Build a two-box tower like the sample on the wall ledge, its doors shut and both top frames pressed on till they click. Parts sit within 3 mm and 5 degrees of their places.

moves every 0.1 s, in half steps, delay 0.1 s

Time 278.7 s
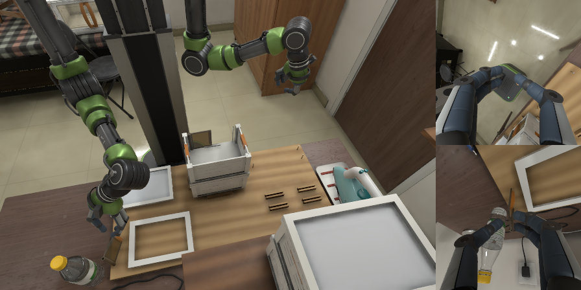C553 R418675303484592465598513488017t500482645i512516646m488516647e395618393 L560644429492588547553544428019t500519645i512482646m488482646e481622442

R493504471504506499500
R496502488
hold
R498498500
hold
hold
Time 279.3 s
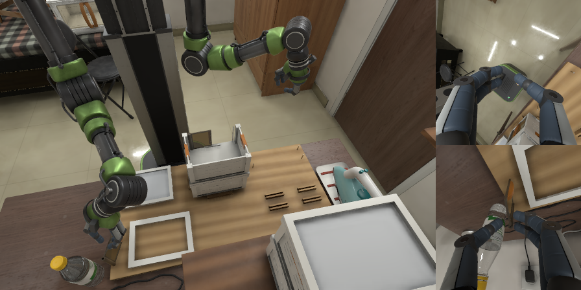C553 R418676297483593468598513485017t500482645i512516646m488516647e399614385 L560644429492588547553544428019t500519645i512482646m488482646e481622442

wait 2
R497520505
R497540505
R495548505
R494540503
R496524501
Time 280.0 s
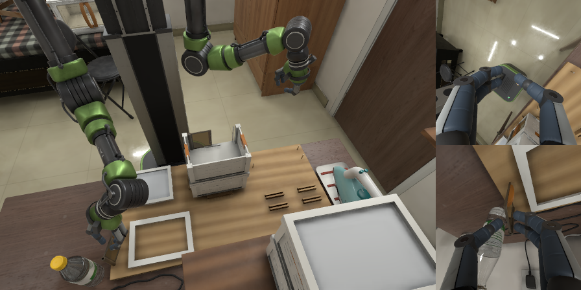C553 R417682298483593468598513485017t500482645i512516646m488516647e399614384 L560644429492588547553544428019t500519645i512482646m488482646e481622442

hold
hold
R498498502t500504500i500496500m500496500
Ri500495500m500495500
Rt500504500m500495500
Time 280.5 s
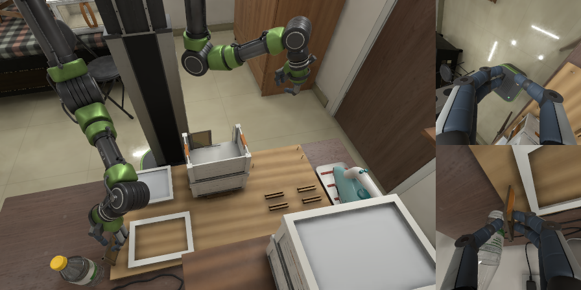C553 R417685298483593468598513485014t500484645i512515647m488515647e399614384 L560644429492588547553544428019t500519645i512482646m488482646e481622442

Rt500504500i500495500m500495500
Rt500504500i500495500m500495500
Rt500504500i500495500m500495500
Rt500504500i500495500m500495500
Rt500504500i500495500m500495500
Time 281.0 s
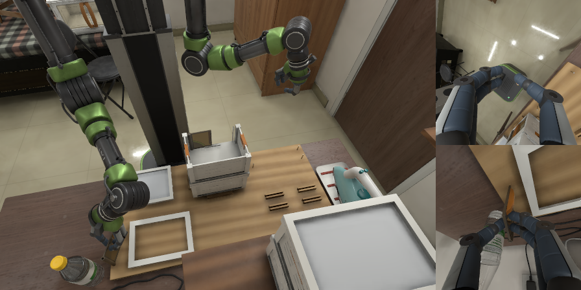C553 R417685298483593468598513485001t500490645i512508647m488508647e399614384 L560644429492588547553544428019t500519645i512482646m488482646e481622442

Rt500506498i500495498m500495498
Rt500519489i500486492m500485492
Rt500530479i500476485m500476485
Rt500532477i500474484m500474483
Rt500530479i500473484m500473484
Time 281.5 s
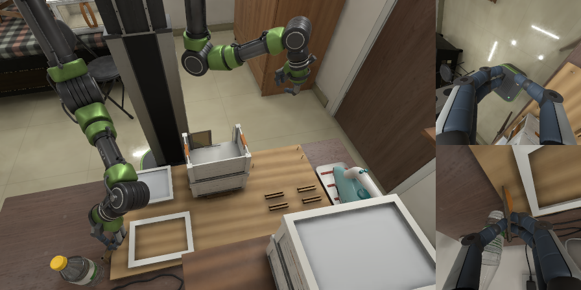C553 R417685298483593468598513485000t500493644i512506646m488506646e399614384 L560644429492588547553544428019t500519645i512482646m488482646e481622442

Rm500473484
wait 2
R501470496498498500500
R503438491496494501500
R508406487494490501500
R508388487492488501500
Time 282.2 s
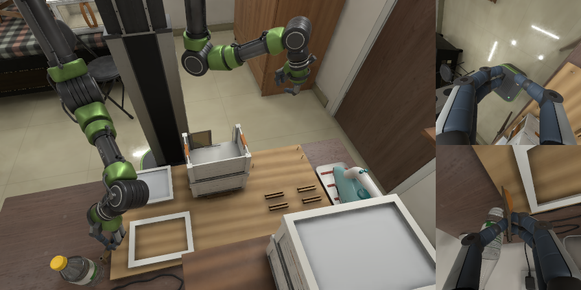C553 R418680297483593467598513486000t500494643i512506646m488506646e399614385 L560644429492588547553544428019t500519645i512482646m488482646e481622442

R506376489490488502500
R503370493490488502500
R498370502490490502500
R498372510492488501500
R508378523494484499500
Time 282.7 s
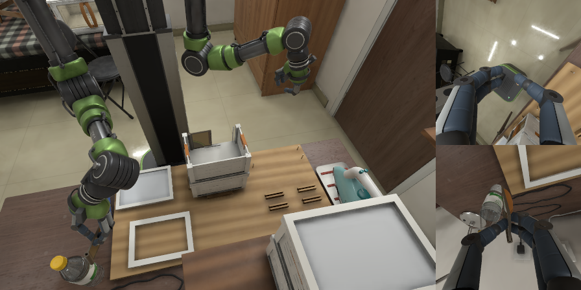C553 R419654294486590459599513494000t500494643i512506646m488506646e397615388 L560644429492588547553544428019t500519645i512482646m488482646e481622442

R526390535497478496500
R553420540503470495500
R573454543509464493500
R588478545513458492500
R592490546513458492500
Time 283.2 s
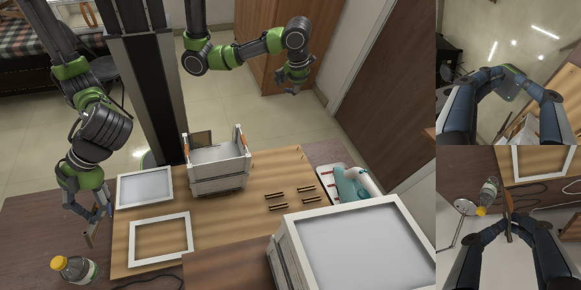C553 R427633301496590457599510513000t500494643i512506646m488506646e398616391 L560644429492588547553544428019t500519645i512482646m488482646e481622442

R592492548513458494500
R591494551513458494500
R587492553511456494500t500529480m500473483
R584490558511456492500
R582488560511456492500
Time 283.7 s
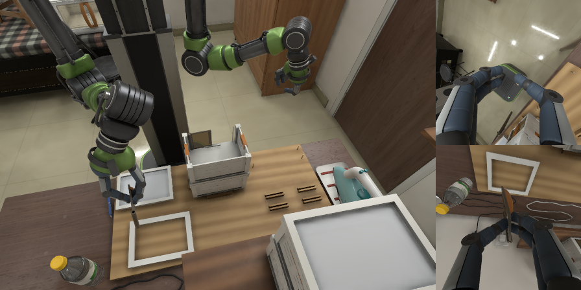C553 R448631312513594468590503545000t500494643i512506646m488506646e402616393 L560644429492588547553544428019t500519645i512482646m488482646e481622442

R579488565511456494500
R575488565509456495500
R573486568509456495500
R570486570509456495500
R568484574507456495500
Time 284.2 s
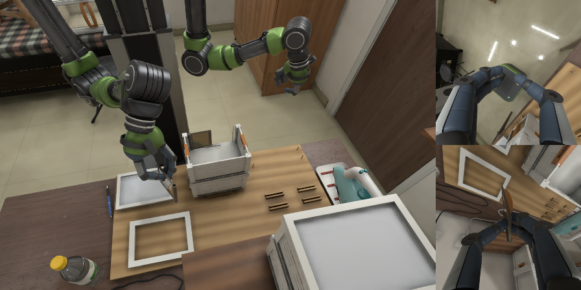C553 R467629326525595482569495572000t500494643i512506646m488506646e405616396 L560644429492588547553544428019t500519645i512482646m488482646e481622442

R564484577507456495500
R561484578508456497500
R557484578506456497500
R553482581505456495500t500528481i500473483
R549482583505456495500
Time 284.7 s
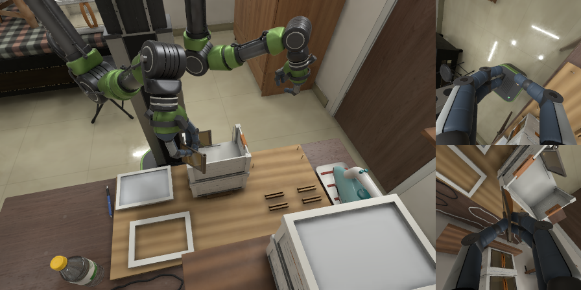C553 R480626342530595496545490589000t500494643i512506646m488506646e408615399 L560644429492588547553544428019t500519645i512482646m488482646e481622442

R547482584505456495500
R543482584503456495500
R541480585503456495500
R538478587503456495500
R536482588501456496500
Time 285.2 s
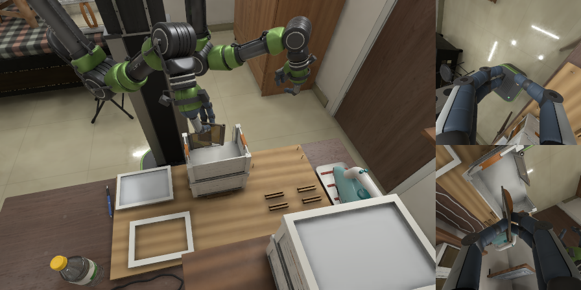C553 R493622362532594511509486599000t500493643i512506646m488505646e411615403 L560644429492588547553544428019t500519645i512482646m488482646e481622442

R532494586501456496500
R526510579501460496500
R517532560501470496500
R508546537501482496500
R501542518
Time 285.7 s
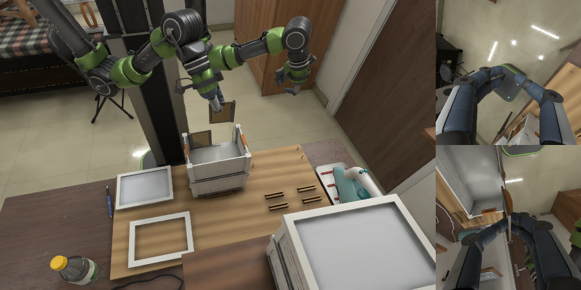C553 R500622380529593521478485596000t500493643i512506646m488505646e411616407 L560644429492588547553544428019t500519645i512482646m488482646e481622442

R497528509500496498500
R497514505
hold
hold
hold
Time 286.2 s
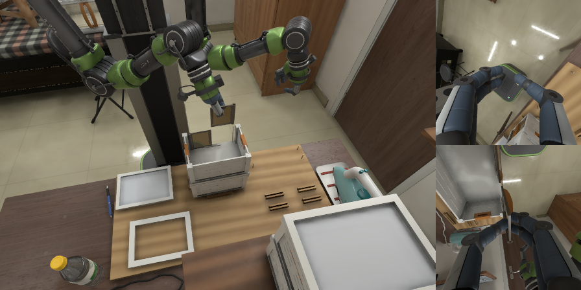C553 R500628382529593523473485595000t500493643i512506646m488505646e407617408 L560644429492588547553544428019t500519645i512482646m488482646e481622442

R498498500t500528482m500472482
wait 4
R500506502
R502514500498500498500
R500518500
R498518500498502498500
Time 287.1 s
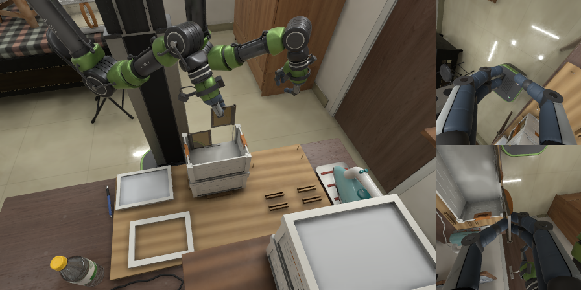C553 R501629382530593522473485595000t500493644i512506646m488505646e407617408 L560644429492588547553544428019t500519645i512482646m488482646e481622442

R496516503
R498514502
hold
hold
hold
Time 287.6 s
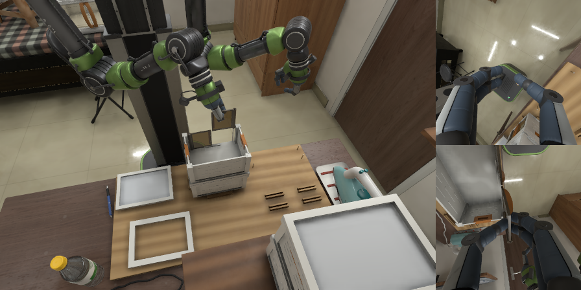C553 R501633382530593521474486596000t500493644i512506646m488505646e405618409 L560644429492588547553544428019t500519645i512482646m488482646e481622442

R496522501
R496546501
R496568503
R496576503
R496574503
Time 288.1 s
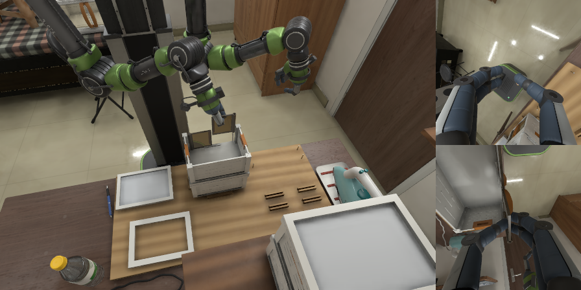C553 R501640382530593521474486596000t500493644i512506646m488505646e403619410 L560644429492588547553544428019t500519645i512482646m488482646e481622442

R496564503
R498546500
R498528500
R498514500
Rt500521488i500478488m500478487
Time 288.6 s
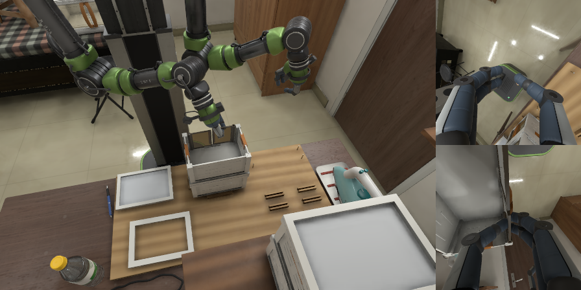C553 R501653382530593522474486596000t500493644i512506646m488505646e399620411 L560644429492588547553544428019t500519645i512482646m488482646e481622442

Rt500508497i500492497m500492497
Rt500499500i500501500m500501500
Rt500498500i500502500m500502500
Rt500497499i500503499m500503499
Rt500497500i500504500m500503500
Rt500497500i500503500m500503500
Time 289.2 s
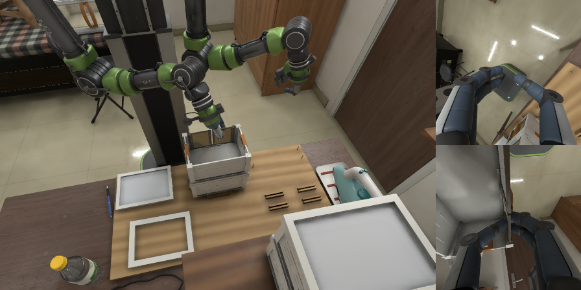C553 R501653382530593521474486596001t500490644i512508646m488508646e399620411 L560644429492588547553544428019t500519645i512482646m488482646e481622442

Ri500504500m500504500
Rt500498501i500503500m500504500
Rt500498501
Rt500498501
hold
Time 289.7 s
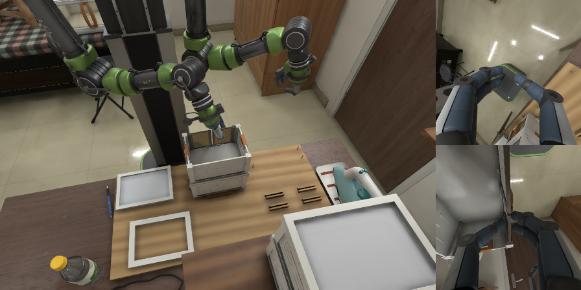C553 R501654382530593521474486596009t500487645i512513646m488513646e399620411 L560644429492588547553544428019t500519645i512482646m488482646e481622442

hold
R498486502t500497500i500502500m500502500
R498474502
R496464503
R496466503
R498476500
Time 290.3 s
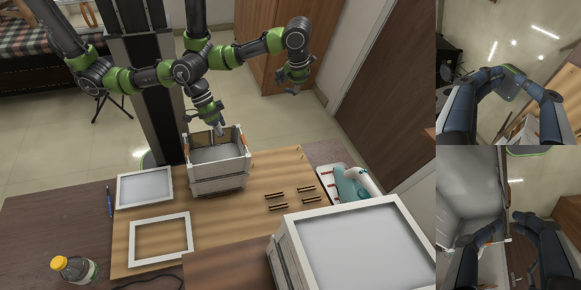C553 R501649382531593521474487596015t500483645i512515646m488515646e399619411 L560644429492588547553544428019t500519645i512482646m488482646e481622442

R498488500
hold
hold
Rt500496500i500505500m500504500
Rt500488500i500513500m500513500
Rt500480500i500521500m500521500
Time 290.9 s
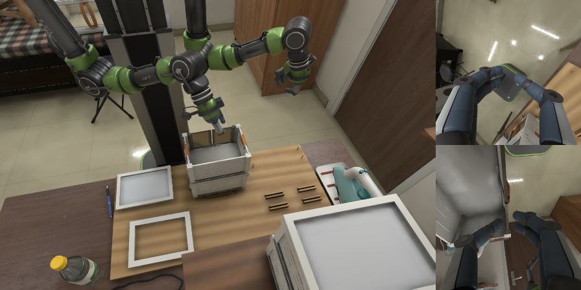C553 R501647382530593521474487596019t500481645i512517646m488517646e400619410 L560644429492588547553544428019t500519645i512482646m488482646e481622442

Rt500475500i500526500m500526500
R498498502t500473500i500528500m500528500
Rt500472500i500528500m500528500
Rt500474500i500524500m500528500
Rt500475498i500528497m500524498
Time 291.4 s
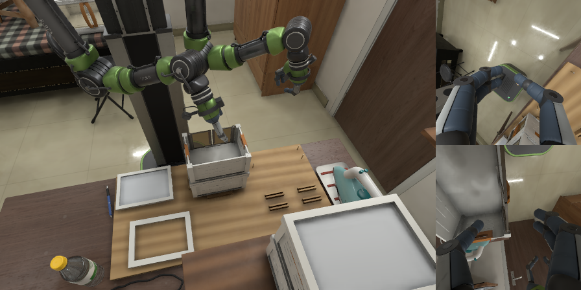C553 R501647382530593521474486596094t500444646i512555647m488555647e400619410 L560644429492588547553544428019t500519645i512482646m488482646e481622442

Rt500473491i500528491m500527491
Rt500472486i500530486m500528486
Rt500473483i500527484m500528483
Rm500519488
hold
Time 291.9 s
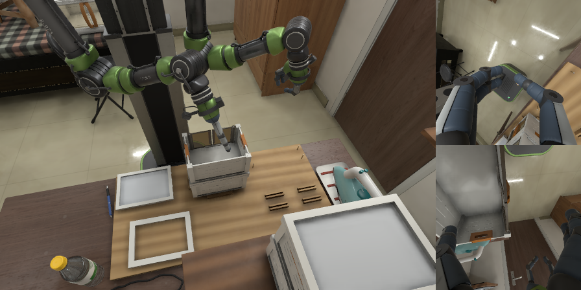C553 R501647382530593521474486596126t500403631i512597633m488596633e400619410 L560644429492588547553544428019t500519645i512482646m488482646e481622442

hold
R495472493
R493450479498500502500t500505503i500495503m500495503
R484448446495500505500t500512508i500487508m500487508
R473470417491500507500t500507505i500495504m500495504
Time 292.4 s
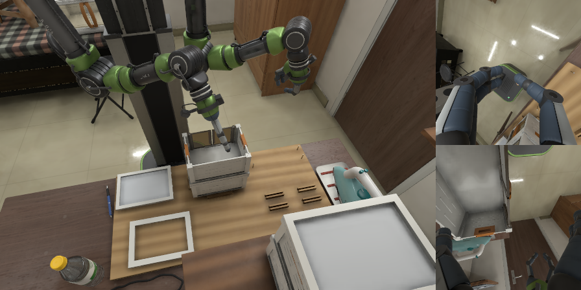C553 R500642380530593521474487596126t500401630i512599631m488599631e401619410 L560644429492588547553544428019t500519645i512482646m488482646e481622442

R461494395489502510500i500499500m500498501
R455514390490502512500t500503502i500497501m500496502
R451526390490502512500i500497501m500497501
R447528393490502512500i500496502m500496502
R441528394492502511500t500507504i500496502m500496502
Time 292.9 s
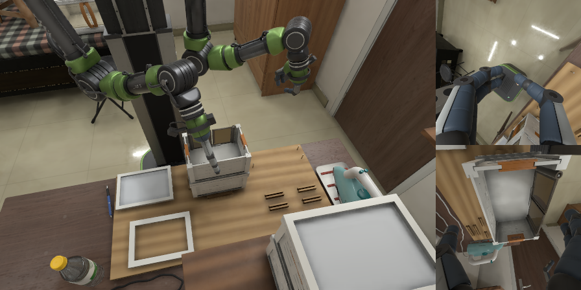C553 R492643356523596514476492597126t500409635i512592635m488591635e403618404 L560644429492588547553544428019t500519645i512482646m488482646e481622442

R437526396492502511500t500519509i500487507m500487506
R434528399492502513500t500503502i500497502m500497502
R430526401492504513500t500508504i500492504m500493504
R425526404492504513500t500489495i500505498m500506498
R419526407492502513500t500491495
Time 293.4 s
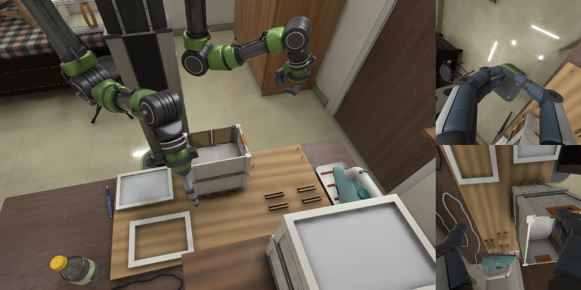C553 R478649333513599508478495597126t500420641i512584640m488583640e402617398 L560644429492588547553544428019t500519645i512482646m488482646e481622442

R415526410492502513500t500491495
R414528414494502513500
R415534418494504511500
R417544424494504511500
R433568435494504511500
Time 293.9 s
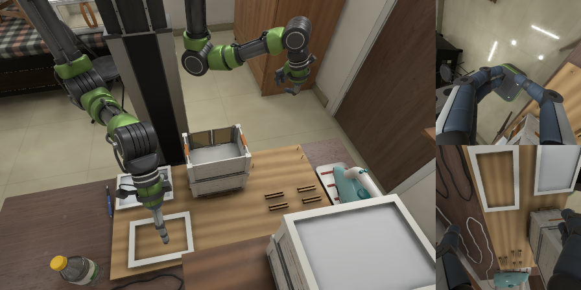C553 R459656313504600504481497598126t500410636i512589637m488589637e399617393 L560644429492588547553544428019t500519645i512482646m488482646e481622442

R452592451
R473610472497502505500
R488618488
R494616501
R495606509500498500500
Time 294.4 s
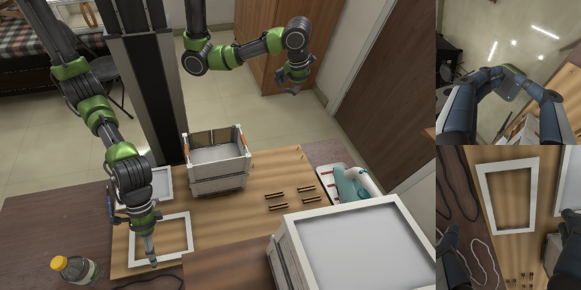C553 R451679304499600502482498598126t500410636i512589637m488589637e398616390 L560644429492588547553544428019t500519645i512482646m488482646e481622442

R494582511
R494558511
R495536509
R497522507
R499510504
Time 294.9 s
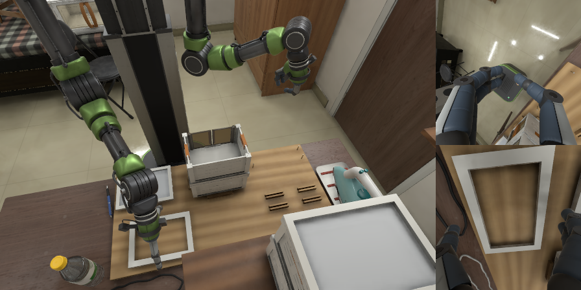C553 R451694306499600502481498598126t500410636i512589637m488589637e398616389 L560644429492588547553544428019t500519645i512482646m488482646e481622442

R498504502
R498500502
hold
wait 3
R500516500500500498500
R500532500
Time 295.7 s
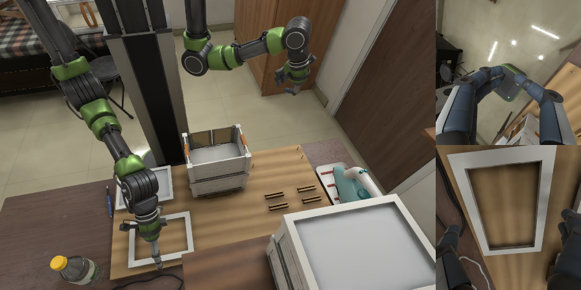C553 R451695306499600502481498598126t500410636i512589637m488589637e398616389 L560644429492588547553544428019t500519645i512482646m488482646e481622442

R500540500
R500534500
R500520502
hold
R498500502
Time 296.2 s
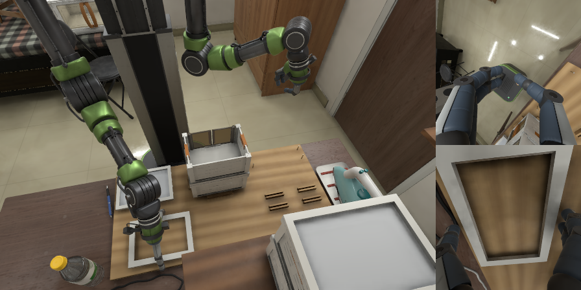C553 R451702306500600502481498598126t500410636i512589637m488589637e400614387 L560644429492588547553544428019t500519645i512482646m488482646e481622442

Rt500504503i500494504m500494504
Rt500512508i500487509m500486509
Ri500487508
Rt500512507i500487506m500488506
Rt500503501i500496501m500497501
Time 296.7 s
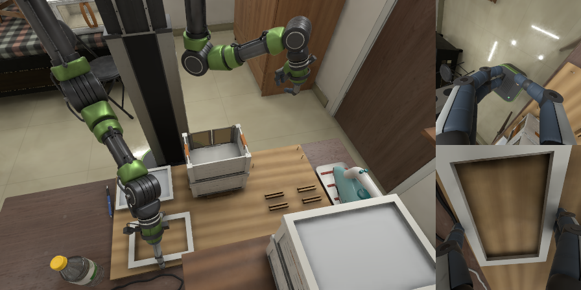C553 R451702306500600502481498598126t500416641i512581643m488581643e400615387 L560644429492588547553544428019t500519645i512482646m488482646e481622442

Rt500508503i500494502m500494502
Rt500514505i500491503m500490503
Rt500515506i500489504m500489504
hold
R498498500
R498496500
R498494500
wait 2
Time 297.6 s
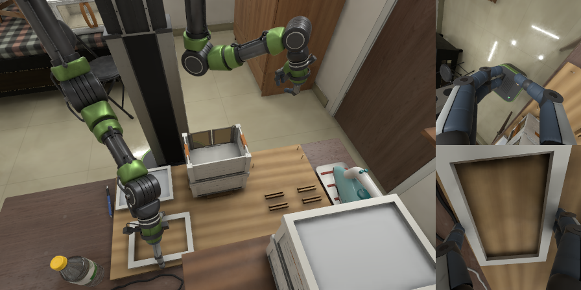C553 R451702306500600502481498598126t500418641i512580643m488580643e400615387 L560644429492588547553544428019t500519645i512482646m488482646e481622442

hold
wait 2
R501468496
R502434490498500500500
R505400483498502500500
R503382483
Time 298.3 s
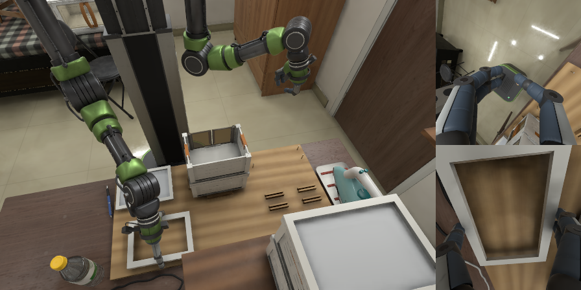C553 R451699305500600502481498598126t500418641i512580643m488580643e399615388 L560644429492588547553544428019t500519645i512482646m488482646e481622442

R504372487
R501368496
R499368504
R498368514
R511376533502498500500
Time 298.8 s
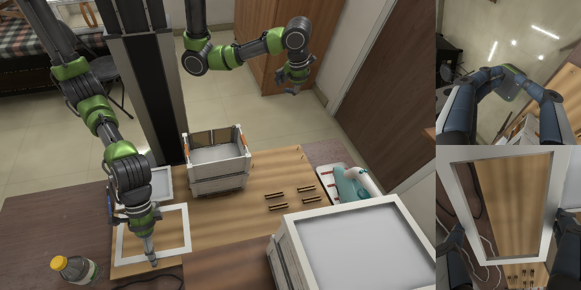C553 R452672302500600501482499598126t500418641i512580643m488580643e398616389 L560644429492588547553544428019t500519645i512482646m488482646e481622442

R530388550502496500500
R555414566504496501500
R573436578502496502500
R586454586502496502500
R587464592502496502500
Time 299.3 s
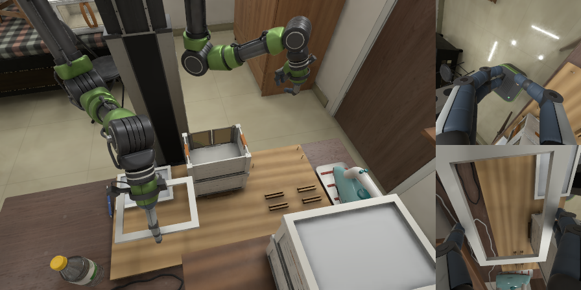C553 R460647313500600502480498598126t500418641i512580643m488580643e402615391 L560644429492588547553544428019t500519645i512482646m488482646e481622442

R586468596
R580468599
R576466602
R573466604
R567468609
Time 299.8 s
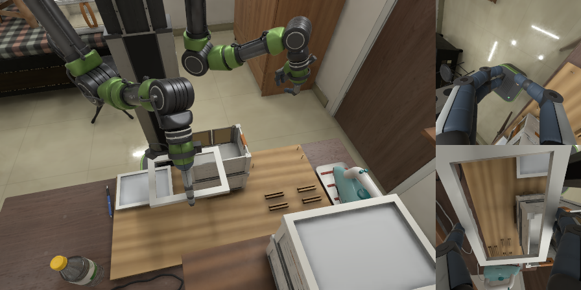C553 R479640334499600502478497598126t500418641i512580643m488580643e410614396 L560644429492588547553544428019t500519645i512482646m488482646e481622442

R561470610500500498500
R556482611
R548500604
R535524580500500498500
R520540550
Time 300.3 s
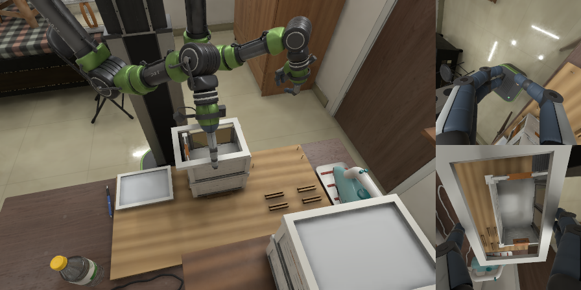C553 R494635358499600502478498598126t500418641i512580643m488580643e416613403 L560644429492588547553544428019t500519645i512482646m488482646e481622442

R508540523
R500528510
hold
R496504503
hold
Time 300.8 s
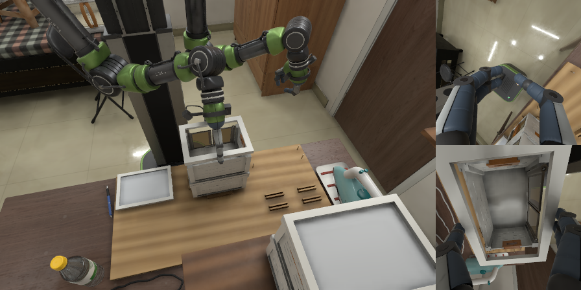C553 R496642365500600502479498598126t500418641i512580643m488580643e415614406 L560644429492588547553544428019t500519645i512482646m488482646e481622442

hold
hold
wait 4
R500508502
R501518504500502498500
R501524504
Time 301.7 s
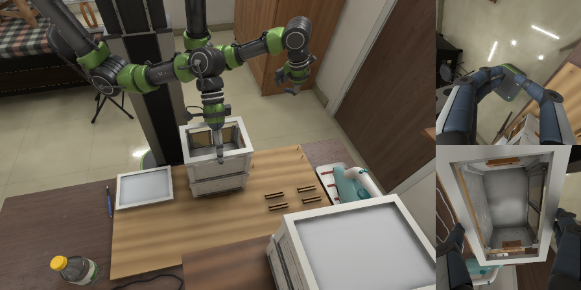C553 R496643365500600502479498598126t500418641i512580643m488580643e414614406 L560644429492588547553544428019t500519645i512482646m488482646e481622442

R498522502
R498518500
R498516500
R498512502
R498510502
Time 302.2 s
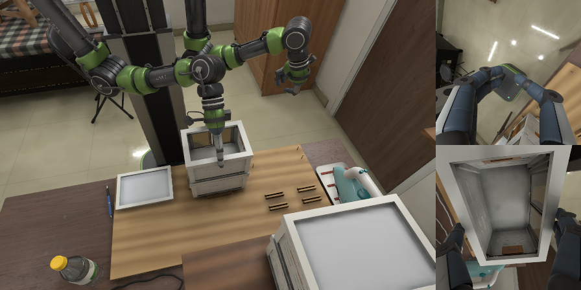C553 R497648365501600502479498598126t500418641i512580643m488580643e413615406 L560644429492588547553544428019t500519645i512482646m488482646e481622442

R496506503
hold
hold
hold
R498506500
R498512500t500525509i500481507m500481507
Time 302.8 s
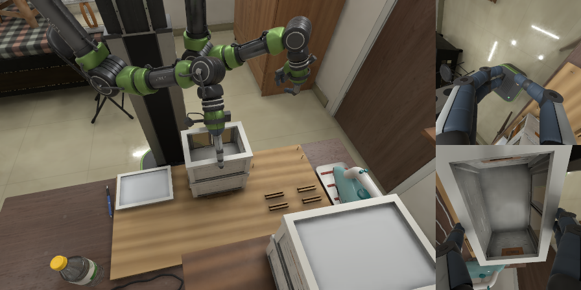C553 R497649365501600502479498598126t500418641i512580643m488580643e413615406 L560644429492588547553544428019t500519645i512482646m488482646e481622442

R498518502t500540510i500469509m500470509
R496524503t500544509i500466509m500466509
R496530503i500465509
R496536503500500502500m500465509
R496536503
